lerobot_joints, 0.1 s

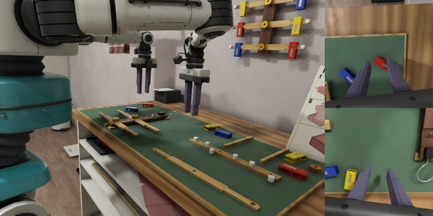R joints 97 35 -104 77 -82 81 -117, 551 -223 70, 0 1 -100, 38 92 1, 38. L joints 91 -4 -90 16 88 -91 -78, 647 126 93, 0 3 -100, 99 -14 0, 38. Torso joints 340. Base. Camera -180 -663 279, 76 61 -23, 63 -78 4
{"right_j1.pos": 96.8, "right_j2.pos": 35.3, "right_j3.pos": -104.2, "right_j4.pos": 77.4, "right_j5.pos": -82.0, "right_j6.pos": 81.0, "right_j7.pos": -116.7, "right_grip.pos": 30, "left_j1.pos": 90.6, "left_j2.pos": -3.6, "left_j3.pos": -89.5, "left_j4.pos": 16.2, "left_j5.pos": 88.2, "left_j6.pos": -91.2, "left_j7.pos": -78.2, "left_grip.pos": 30, "t1.pos": 340.4, "forward.pos": 0.0, "left.pos": 0.0, "turn_left.pos": 0.0}

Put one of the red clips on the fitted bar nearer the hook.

{"right_j1.pos": 97.5, "right_j2.pos": 40.4, "right_j3.pos": -106.3, "right_j4.pos": 75.8, "right_j5.pos": -81.7, "right_j6.pos": 80.5, "right_j7.pos": -120.1, "right_grip.pos": 30, "left_j1.pos": 89.3, "left_j2.pos": -4.6, "left_j3.pos": -87.1, "left_j4.pos": 11.8, "left_j5.pos": 90.2, "left_j6.pos": -88.6, "left_j7.pos": -65.1, "left_grip.pos": 30, "t1.pos": 341.6, "forward.pos": 0.2, "left.pos": 0.1, "turn_left.pos": 0.0}
